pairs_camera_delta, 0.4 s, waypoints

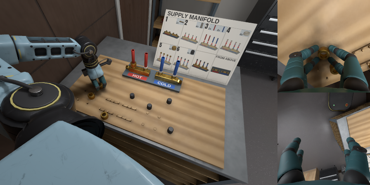R 504 130 154, 0 61 80, -72 -55 42, 112, tips 19 -66 131, 19 66 131, -19 66 131, -19 -66 131. L -203 -41 690, 0 60 80, 55 67 -50, 23, tips 18 19 131, 19 -20 131, -19 -20 131, -19 20 131. Base. Head 44 53. Camera 561, 0 -60 -80

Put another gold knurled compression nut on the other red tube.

R: position x=+0 y=+0 z=+0 thumb thumb_x=+0 thumb_y=+0 thumb_z=+0 index index_x=+0 index_y=+0 index_z=+0 middle middle_x=+0 middle_y=+0 middle_z=+0 ring ring_x=+0 ring_y=+0 ring_z=+0 | L: position x=+0 y=+0 z=+0 rotation rx=+0.1 ry=+0.0 rz=+0.0 grip=-9 thumb thumb_x=+0 thumb_y=-5 thumb_z=+0 index index_x=+0 index_y=+4 index_z=+0 middle middle_x=+0 middle_y=+5 middle_z=+0 ring ring_x=+0 ring_y=-5 ring_z=+0 | base forward=+0 left=+0 turn_left=+0.0
